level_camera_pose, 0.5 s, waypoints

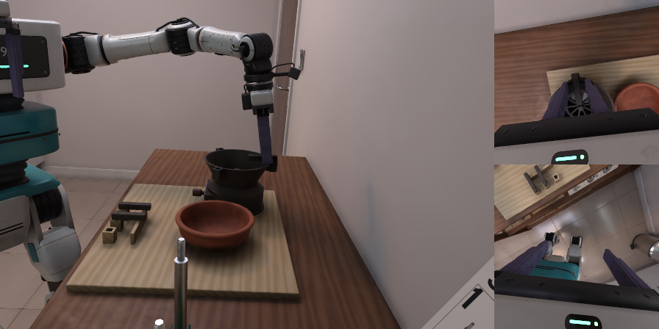R -488 138 707, 0 100 0, -56 0 -83, 128. L 67 283 901, 17 98 0, 2 -1 -100, 38. Base. Camera 436, 2 32 95, 100 -7 0
R378534427500600500444500417128 L517571475517598500502499400038 B500500500

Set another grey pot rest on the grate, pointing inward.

L512562473517599500502500400038
